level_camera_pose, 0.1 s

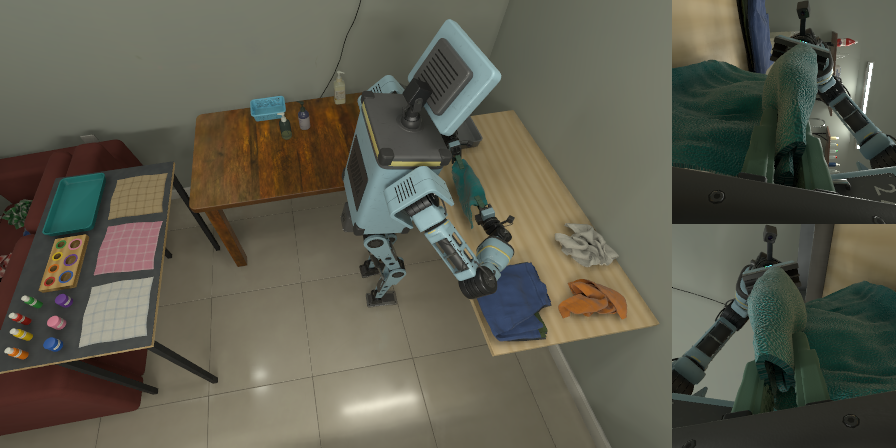R 572 1245 931, -17 8 98, 31 95 -2, 15. L 541 1249 1122, 14 7 -99, -26 -96 -11, 13. Base. Camera 2207, -3 83 55, 100 4 0
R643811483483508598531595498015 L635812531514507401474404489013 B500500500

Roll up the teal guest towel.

R644811483484506599516599497008 L636812531515506401488401492007
